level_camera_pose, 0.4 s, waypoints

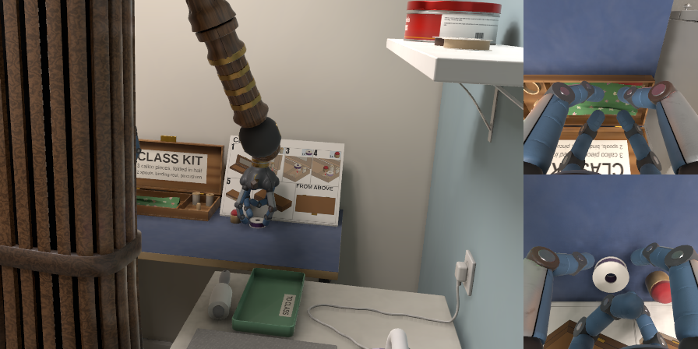R 15 641 1874, 0 100 0, -58 0 81, 70, tips 0 -45 179, 52 0 179, 0 45 179, 26 0 113. L -459 494 1906, 2 99 13, -81 10 -58, 34, tips 0 27 179, 27 0 179, 0 -27 179, -27 0 179. Base. Camera 673, 1 25 97, 100 -4 0
R504660719500600500442500581070t500500500i500500500m500500500r500500500 L385623726502599513419510442034t500500500i500500500m500500500r500500500 B500500500

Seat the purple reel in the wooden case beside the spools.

R504663719499600500441500581070 Lr499500500
